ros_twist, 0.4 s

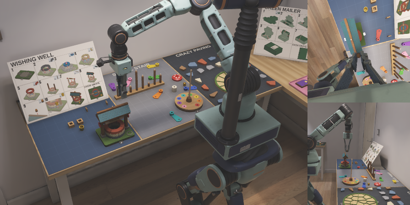R 345 380 1010, 0 -1 -100, 100 1 -1, 14. Base. Camera -831 871 1957, 69 -38 -62, -48 -88 0

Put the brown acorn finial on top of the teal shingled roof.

twist: {linear: {x: -0.031, y: 0.123, z: -0.018}, angular: {x: 0.00, y: 0.00, z: 0.00}}
gripper: {position: 0.000}
cmd_vel: {linear: {x: 0.000, y: 0.000}, angular: {z: 0.000}}
